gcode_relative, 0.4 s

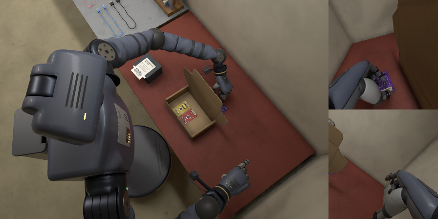R 494 -186 244, 37 20 -91, 80 42 42, 72, tips 15 -12 123, 15 105 124, 6 44 75, -10 40 66, -21 39 60. L 540 181 51, -30 -27 -91, -56 83 -6, 13, tips 15 -27 125, 16 -67 125, 6 -44 75, -10 -40 66, -22 -39 59. Base. Camera 251 -186 1115, 1 31 -95, 99 -15 -4

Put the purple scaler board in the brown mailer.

T1 G91 G1 X0.0 Y0.0 Z0.0 A0.0 B0.0 C0.0 S72.0
T2 G91 G1 X1.7 Y1.5 Z-18.1
